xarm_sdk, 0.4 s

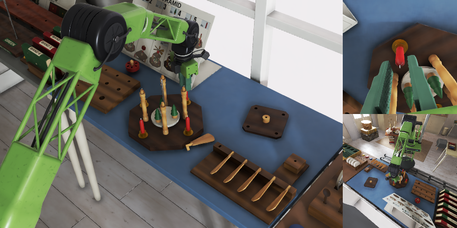R 1012 -168 857, 0 -1 -100, -61 -80 0, 25. Base. Camera -194 -662 1950, 66 31 -68, 37 -93 -6
arm.set_servo_cartesian([1012.0, -167.6, 857.3, 179.8, -0.3, -37.3])
arm.set_gripper_position(200)
base.move(0.0, 0.0, 0.0)

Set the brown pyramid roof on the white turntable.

arm.set_servo_cartesian([1011.8, -167.6, 885.1, 179.7, -0.2, -37.3])
arm.set_gripper_position(203)
base.move(-0.1, -0.2, 0.0)
